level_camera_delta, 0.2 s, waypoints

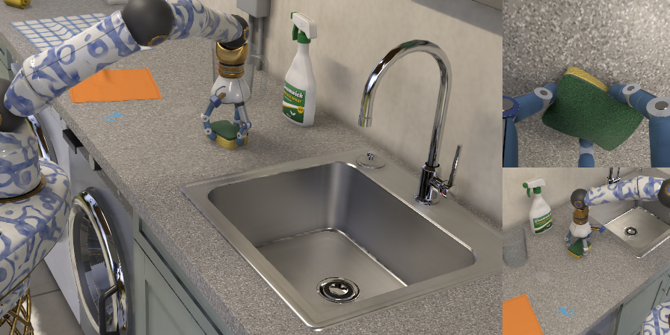R -16 766 1690, 0 100 0, -63 0 78, 60, tips 0 -40 147, 32 18 147, -32 18 147. Camera 1697, 2 45 89, 100 -5 0

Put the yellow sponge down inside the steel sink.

R517501523500500500485t500503499i495497499m504497499
